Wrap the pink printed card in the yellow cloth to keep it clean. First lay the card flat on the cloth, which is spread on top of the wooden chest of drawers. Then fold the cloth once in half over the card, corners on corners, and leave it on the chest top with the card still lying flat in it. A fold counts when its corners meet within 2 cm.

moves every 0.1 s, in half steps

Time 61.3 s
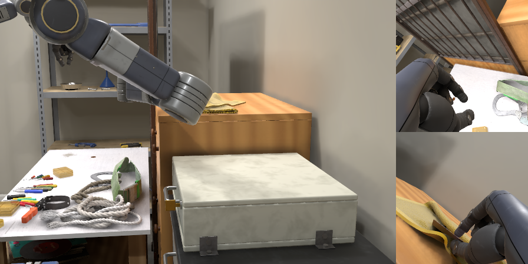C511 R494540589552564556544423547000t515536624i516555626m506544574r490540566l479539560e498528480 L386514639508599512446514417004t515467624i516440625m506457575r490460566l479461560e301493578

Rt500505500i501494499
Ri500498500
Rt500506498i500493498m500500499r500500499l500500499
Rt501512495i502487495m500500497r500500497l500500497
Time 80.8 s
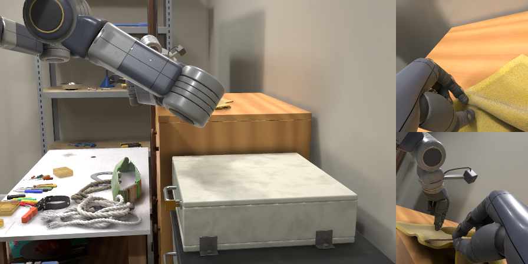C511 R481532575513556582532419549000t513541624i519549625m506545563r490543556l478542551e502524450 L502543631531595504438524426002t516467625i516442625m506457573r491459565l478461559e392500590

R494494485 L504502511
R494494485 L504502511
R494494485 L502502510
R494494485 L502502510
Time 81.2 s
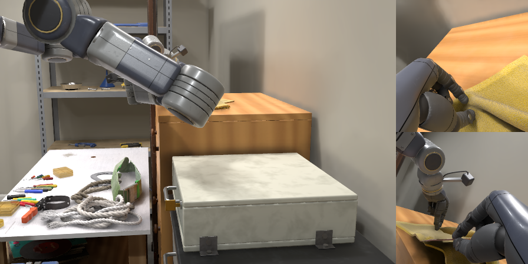C511 R481531573513556582532419549000t513541624i519549625m506545563r490543556l478542551e502523447 L503543633531595504437524426003t516467625i516442625m506457573r491459565l478461559e395500589

R496494483 L502502510
R496494483e503490490 L502502510
R495496488 L501502508
R496496492 L501502506
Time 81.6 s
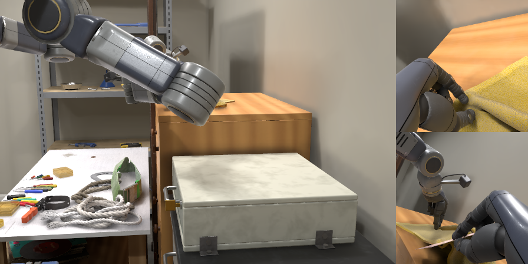C511 R480530569513556582532419550000t511541623i519548625m506545563r490543556l478542551e502522445 L504543635531595504438524426003t516467625i516442625m506457573r491459565l478461559e397500587

L499502504
R497498497t507514495
L496502502
hold
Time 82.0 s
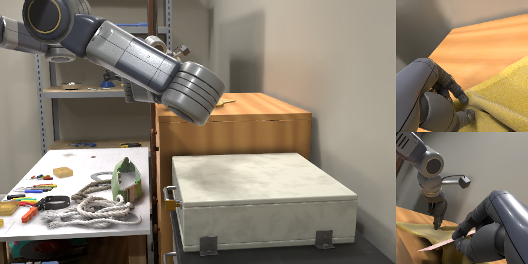C511 R480530569513556582532419550000t511541623i519548625m506545563r490543556l478542551e502522444 L505543635531595504438524426003t516467625i516442625m506457573r491459565l478461559e397500587

hold
hold
hold
Rt508517494i501485493
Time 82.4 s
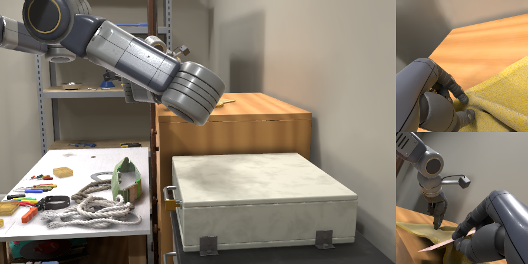C511 R480530569513556582532419550000t511541623i519548625m506545563r490543556l478542551e502522444 L505543635531595504438524426003t516467625i516442625m506457573r491459565l478461559e397500587

Rt508520492i502481491 L496504502
R498498496t508520492
R498498493t509520492
R495498491
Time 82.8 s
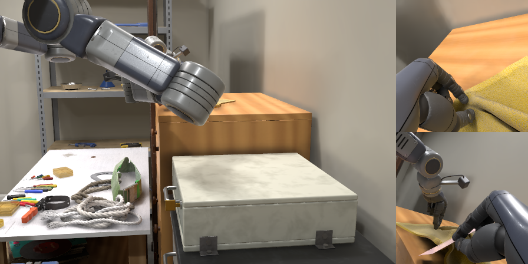C511 R480530568513556582532419550000t510542623i518547624m506545563r490543556l478542551e502522444 L505543635531595505438524426002t516467625i516442625m506457573r491459565l478461559e397500587

R495496488
R495496488
R496496489t511521492
R496496489t506505500i499500500m500499503r500500502l501499502
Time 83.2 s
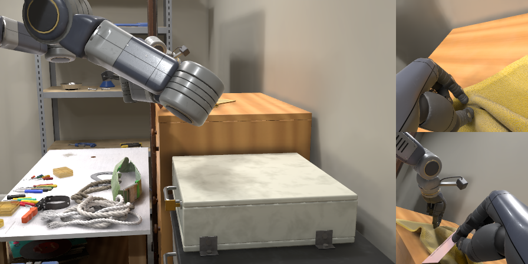C511 R479529565513556582532419550000t509544623i518545624m506545563r490543556l478542551e501521441 L505543635531595505438524426000t516464624i516442625m506457573r491459565l478461559e397500587

R497498487t506502501i499502501m500499505r500499505l501498504
R496498489t507499501i499505502m500499507r500498506l501498505
R496496489m500499506r500498506l500499505
R496496489m500500505r500499504l500499504
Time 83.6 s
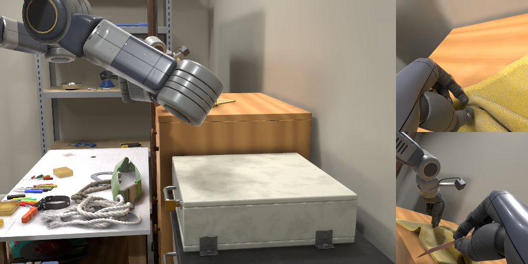C511 R479529563513556582532419550000t510541624i517550625m506543570r490541562l479540556e501521439 L505543635531595505438524426000t516464624i516442625m506457573r491459565l478461559e397500587

R496498489t507524490i505476488m500501500r500501500l501500500
R495498491t503524490m500500497r500500497l501501498
R497498495r500500497
Rm500500497r500500497l500500498
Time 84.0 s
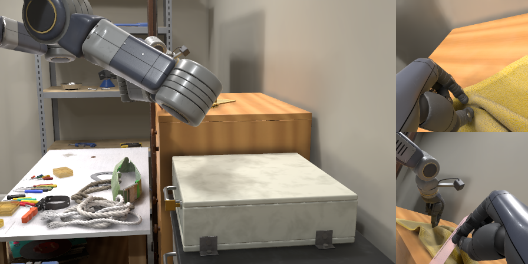C511 R479528561513556582532419550000t508550621i519537620m506544569r490541561l479540556e500520437 L505543635531595505438524426000t516464624i516442625m506457573r491459565l478461559e397500587

R498500499t508498502i499507503m500500497r500500497l500500498
Rm500500499r500501500l500500499
Rm500499503r500500503l500500502
Rt509515494i502490495m500500501r500501501l500500501
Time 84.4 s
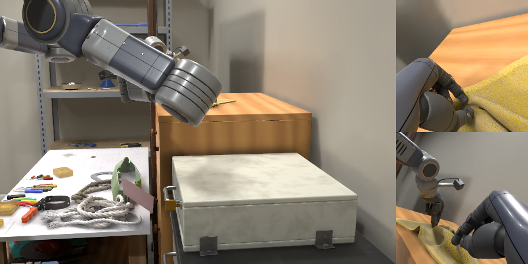C511 R479529561513556582532419550000t508549622i519540621m506544569r490541561l479540555e500520436 L505543635531595505438524426000t516464624i516442625m506457573r491459565l478461559e397500587

Rt509516493m500500497r500501498l500501498
Rt509514494i502491495m500500497
Rt507492504i498512505m500499500r499500500l501500500
Rt507492504m500499503r500499504l501499503
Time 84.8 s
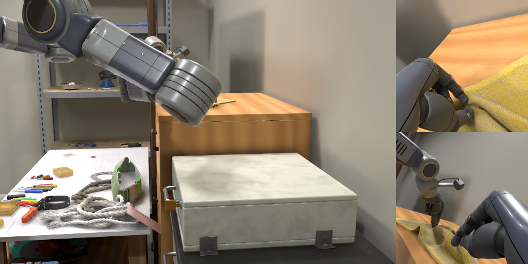C511 R479529561513556582532419550000t508549622i519540621m506544568r490541560l479541554e500520436 L505543635531595505438524426000t516464624i516442625m506457573r491459565l478461559e397500587

Rt507502501i500503501m500499504r500499504l500499504
Rt507498502i500506502m500500501r500500501l500500501
hold
Rt506498501
Ri500506502r500500499
Rt505498501m500499499l500500499
Ri501506502r500500499
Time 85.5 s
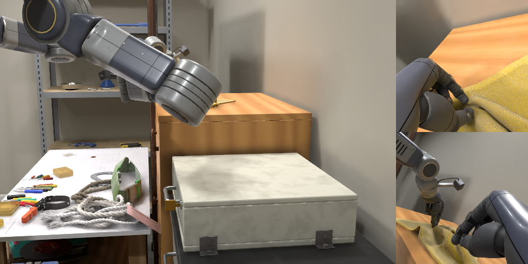C511 R479529561513556582532419550000t508549622i519541621m506544569r490541561l478540555e500520436 L505543635531595505438524426000t516464624i516442625m506457573r491459565l478461559e397500587

Ri501506503
Rt504498501
Lt499501500
R500498500497500500500i501505502 L496498499t499502500i499498500
R504498498493502502500t503497501i501505502 L496490499t499504500i499496500m500500501r500501501l500500501
R509498495486502504500t503494501i501508503m500500502r500500502l500500501 L491480498t499505500
